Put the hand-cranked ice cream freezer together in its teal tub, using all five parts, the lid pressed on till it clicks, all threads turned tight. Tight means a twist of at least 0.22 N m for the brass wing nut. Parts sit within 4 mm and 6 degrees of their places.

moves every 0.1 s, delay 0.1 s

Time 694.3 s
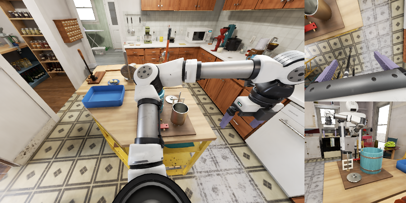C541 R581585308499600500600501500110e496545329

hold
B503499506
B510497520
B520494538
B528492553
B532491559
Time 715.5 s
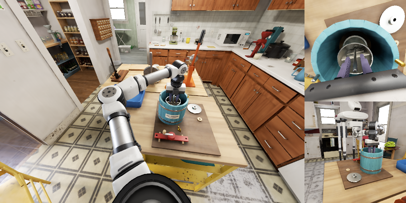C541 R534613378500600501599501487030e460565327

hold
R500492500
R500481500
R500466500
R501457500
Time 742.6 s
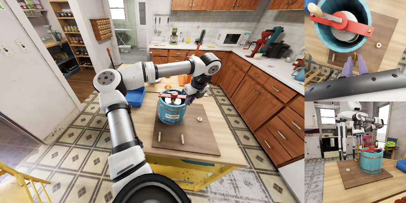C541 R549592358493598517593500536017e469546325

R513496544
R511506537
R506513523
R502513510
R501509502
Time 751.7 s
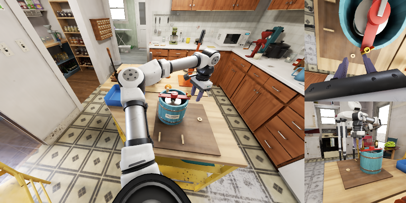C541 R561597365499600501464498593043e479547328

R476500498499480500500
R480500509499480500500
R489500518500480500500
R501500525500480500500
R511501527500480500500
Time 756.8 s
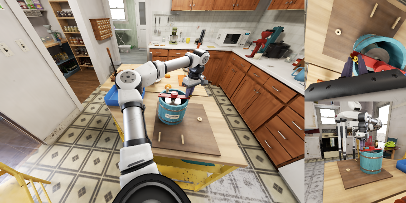C541 R555599375499600501404499470016e478552330

R500500500500560500500
R500500500500558501500
R499500500500550501500
R499500500500538500500
R499500500500522500500
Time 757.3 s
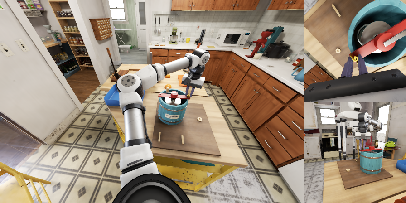C541 R555599375499600501420499560016e478556331

hold
hold
hold
R499500500500505500500
R499500500500510500500
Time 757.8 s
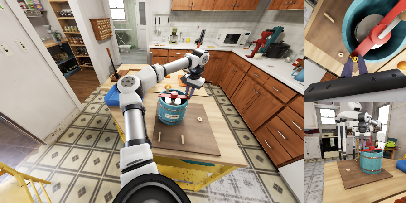C541 R555599375500600500429499571017e478556331

R499500500500512501500
R499500500500511501500
R499500500500508500500
hold
hold
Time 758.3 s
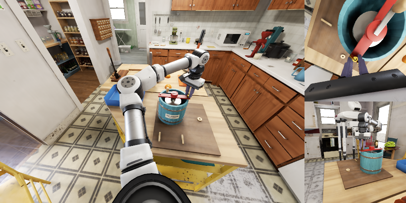C541 R555599375500600500439500580017e478557331

R499500500500501501533
hold
hold
hold
hold
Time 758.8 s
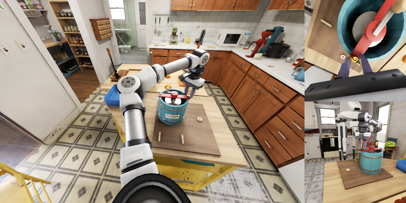C541 R555599375499600500440499580045e478557331

R501500500
R501499500
R500493500
R500485500
R500472500
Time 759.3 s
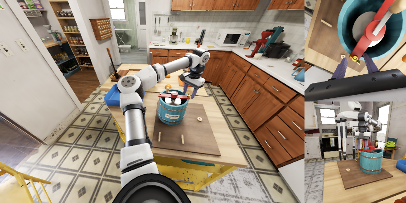C541 R555597375499600500440499580050e479556331

R500461500
R500458500
R500462500
R500473500
R500483500
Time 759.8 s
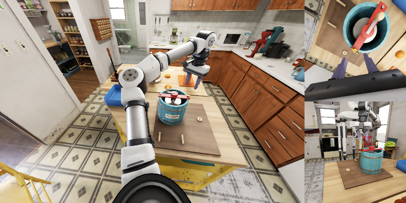C541 R555579375499600500440499580050e483547329

R500492500
hold
hold
hold
hold
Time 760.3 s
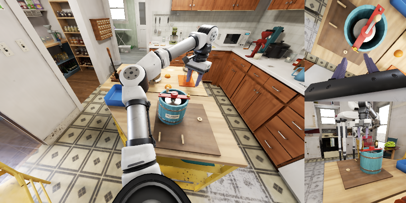C541 R555577375499600500440499580050e484546328

hold
hold
hold
hold
hold
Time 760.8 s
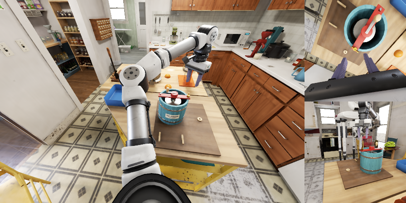C541 R555577375499600500440499580050e484546328

done
